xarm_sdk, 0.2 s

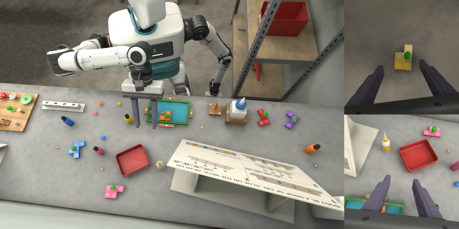R 512 -63 895, 52 -16 -84, -28 -96 0, 50. L 148 365 43, 40 -13 -91, -33 -94 -1, 80. Base. Camera 806 25 1601, -40 1 -92, 18 98 -6
right.set_servo_cartesian([512.4, -62.8, 895.0, 179.9, -33.0, -16.4])
right.set_gripper_position(330)
left.set_servo_cartesian([148.4, 364.7, 43.0, -179.4, -24.6, -19.4])
left.set_gripper_position(534)
base.move(0.0, 0.0, 0.0)

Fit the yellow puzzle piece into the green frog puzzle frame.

right.set_servo_cartesian([512.4, -62.8, 894.8, 179.9, -33.0, -16.4])
left.set_servo_cartesian([158.0, 346.7, 38.0, -179.9, -24.5, -23.2])
left.set_gripper_position(268)
base.move(0.2, -0.1, 0.0)
